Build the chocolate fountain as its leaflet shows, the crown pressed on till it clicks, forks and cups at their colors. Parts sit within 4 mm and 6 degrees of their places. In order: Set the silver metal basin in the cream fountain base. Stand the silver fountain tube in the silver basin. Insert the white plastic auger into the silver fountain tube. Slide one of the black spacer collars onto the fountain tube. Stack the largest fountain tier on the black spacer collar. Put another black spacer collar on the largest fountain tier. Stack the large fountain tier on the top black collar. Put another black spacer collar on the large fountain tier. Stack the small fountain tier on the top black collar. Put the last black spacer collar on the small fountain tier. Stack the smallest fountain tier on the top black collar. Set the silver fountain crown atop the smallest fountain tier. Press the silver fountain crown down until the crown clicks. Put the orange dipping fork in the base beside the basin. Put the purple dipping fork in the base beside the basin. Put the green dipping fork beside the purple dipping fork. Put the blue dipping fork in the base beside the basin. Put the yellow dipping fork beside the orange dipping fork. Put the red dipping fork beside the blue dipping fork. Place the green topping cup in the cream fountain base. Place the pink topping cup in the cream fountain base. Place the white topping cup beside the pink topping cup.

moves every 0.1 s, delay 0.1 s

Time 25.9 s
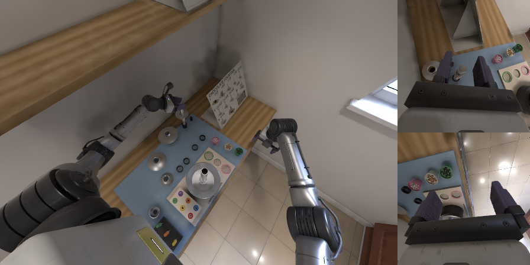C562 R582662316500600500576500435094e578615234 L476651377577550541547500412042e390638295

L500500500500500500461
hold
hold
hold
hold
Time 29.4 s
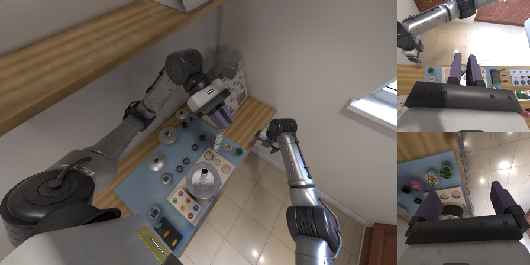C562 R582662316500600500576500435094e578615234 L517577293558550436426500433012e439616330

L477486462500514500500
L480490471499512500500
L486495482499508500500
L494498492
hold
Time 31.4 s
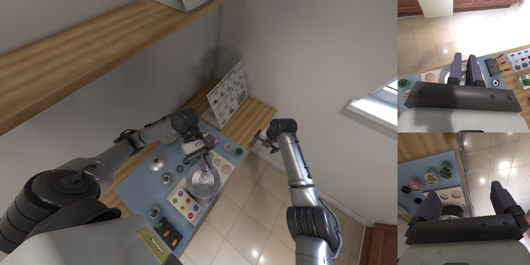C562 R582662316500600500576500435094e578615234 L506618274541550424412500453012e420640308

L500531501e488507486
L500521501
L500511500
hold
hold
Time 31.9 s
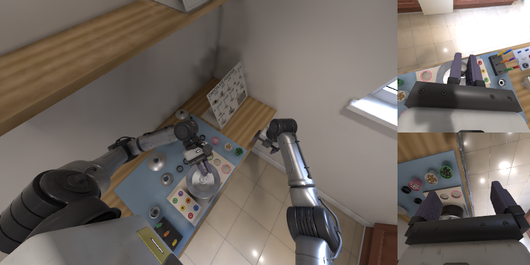C562 R582662316500600500576500435094e578615234 L506632275541550424412500453012e414644302

L500500500500500500540
L500500500500500500540
L500500500500500500540
L500500500500500500540
L500500500500500500537
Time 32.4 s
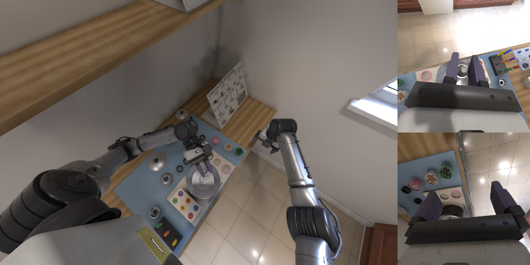C562 R582662316500600500576500435094e578615234 L506632275541550424412500453026e414644302

hold
hold
hold
hold
hold
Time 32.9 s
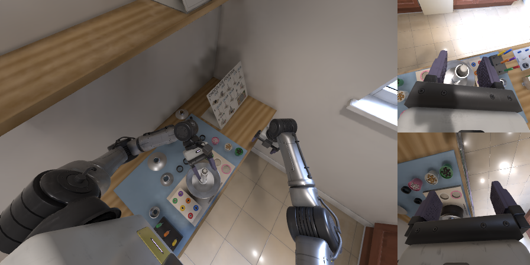C562 R582662316500600500576500435094e578615234 L506632275541550424412500453058e414644302

L500498500
L500489500
L500480501
L501479506500498500500
L501485513500496500500
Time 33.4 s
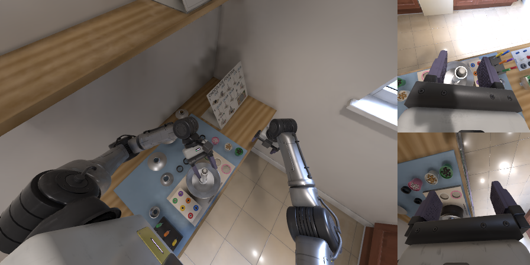C562 R582662316500600500576500435094e578615234 L506627275541550424412500452058e415643304

L500495521500495500500
L500504528500493500500
L501514536499490499500
L501524542499488499500
L501531545500486500500e485503490
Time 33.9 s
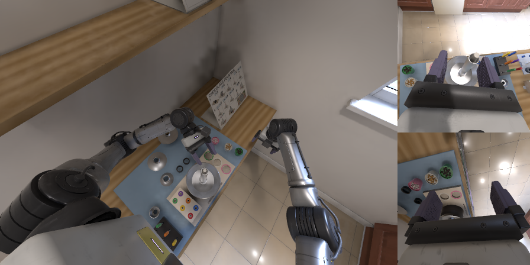C562 R582662316500600500576500435094e578615234 L507628290552549430419500441058e411640306

L501534545500485500500
L502536542499486499500
L501539541500486500500
L501541540500486500500
L501542539500485499500
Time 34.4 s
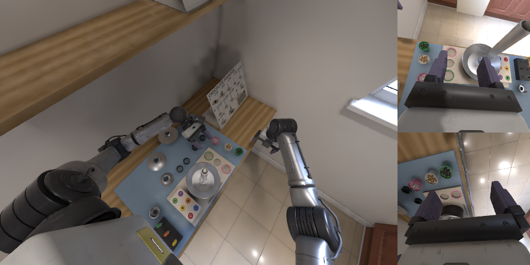C562 R582662316500600500576500435094e578615234 L507647313568548445437500422058e406642301

L502543537500485499500
L501544535500485500500
L501544534500486500500
L501546534500486499500
L502547532500485499500
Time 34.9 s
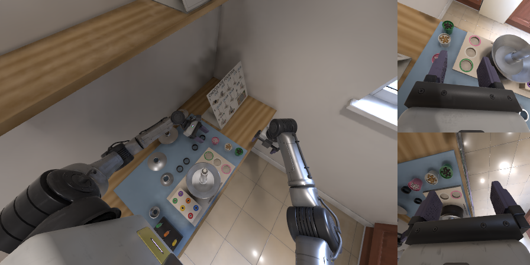C562 R582662316500600500576500435094e578615234 L508670333581546464460500408058e408646296

L502548530500485500500
L501548528501486500500
L501547526501486500500
L501539520500488500500
L502529514500491499500
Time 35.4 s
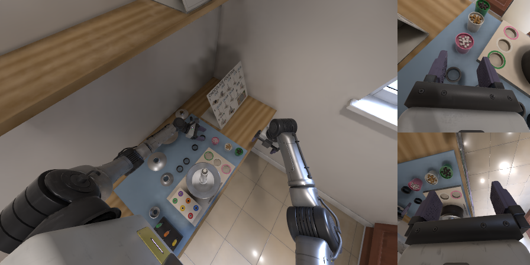C562 R582662316500600500576500435094e578615234 L508696348588546486484500401058e419651292

L501516508
hold
hold
hold
L500508500
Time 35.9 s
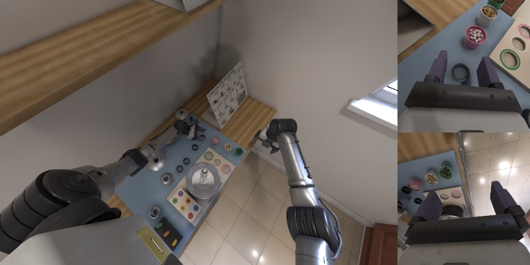C562 R582662316500600500576500435094e578615234 L508701351589545491490500400058e424652291

L500517500
L500519500
L500516500
L500510500
hold
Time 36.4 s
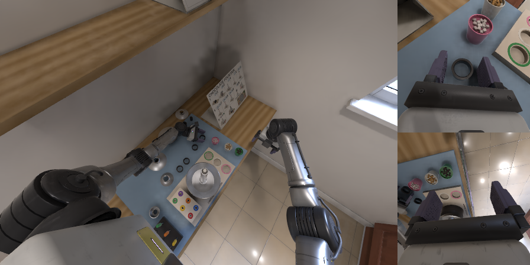C562 R582662316500600500576500435094e578615234 L508709351589545491490500400058e428652292

hold
hold
L500500500500500501460
L500500500500500501460
L500500500500500500460
hold
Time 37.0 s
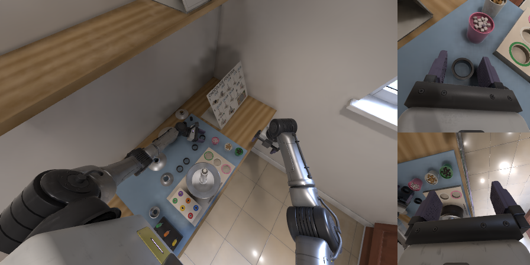C562 R582662316500600500576500435094e578615234 L508709351589546491490500400058e429652292

hold
L500500500500500500460
L500500500500500500460
L500500500500500500490
L500493500500500500490
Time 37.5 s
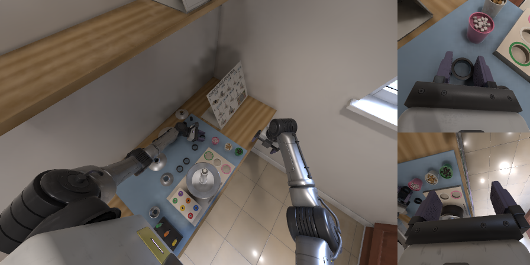C562 R582662316500600500576500435094e578615234 L508709351589545491490500400041e429652292

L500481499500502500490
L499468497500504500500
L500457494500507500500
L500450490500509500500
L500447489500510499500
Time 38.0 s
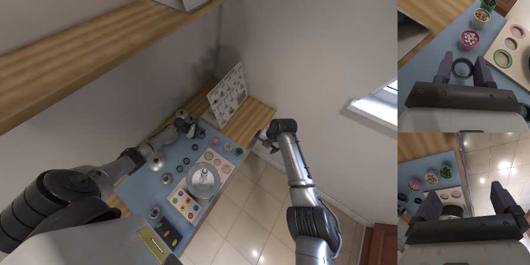C562 R582662316500600500576500435094e578615234 L508694349588546485483500401041e422651292

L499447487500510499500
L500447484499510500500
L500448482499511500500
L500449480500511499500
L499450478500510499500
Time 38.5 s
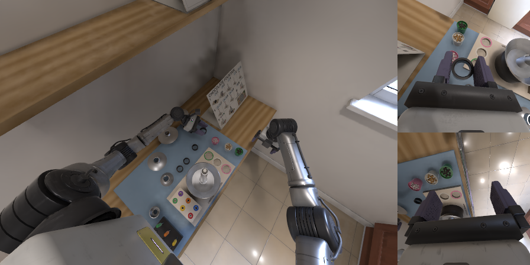C562 R582662316500600500576500435094e578615234 L508666340583546469465500406042e411646297

L499452474499510500500
L500454471499510500500
L500456467500510500500
L500459463500510500500
L499463459500511499500
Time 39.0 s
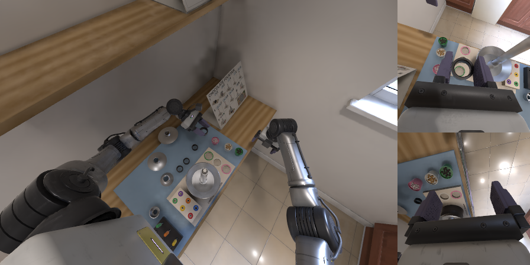C562 R582662316500600500576500435094e578615234 L507641325576546454449500414041e406640303

L499467456499511499500
L500472453499510500500
L500478450500510500500
L500484447500510500500
L499489447499510500500
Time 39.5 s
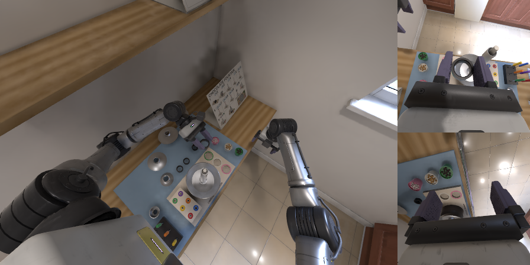C562 R582662316500600500576500435094e578615234 L507625299566546441433500425041e405639305

L499493450499510499500
L499497457500508499500e509510491
L500500466500506500500
L500501478500504500500
L500500491
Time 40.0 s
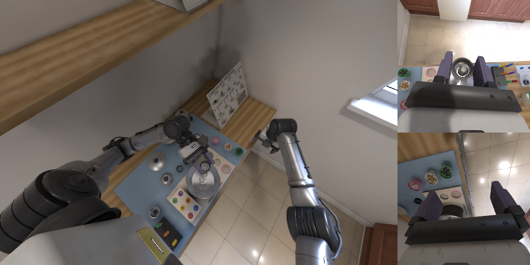C562 R582662316500600500576500435094e578615234 L506623276557546432423500436041e409643302

hold
hold
hold
L500512501
L500523501
L499525500
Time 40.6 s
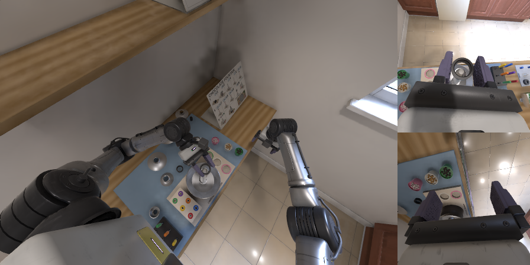C562 R582662316500600500576500435094e578615234 L506625276557546432423500436041e409643300

L500523500
L500526500
L500532500
L500539500
L500543500e494508482
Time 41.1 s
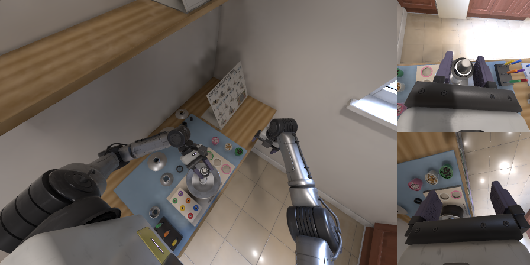C562 R582662316500600500576500435094e578615234 L506640275557545431423500436041e404646294

L500545500e496508481
L500545500
L500545500
L500545500
L500543500
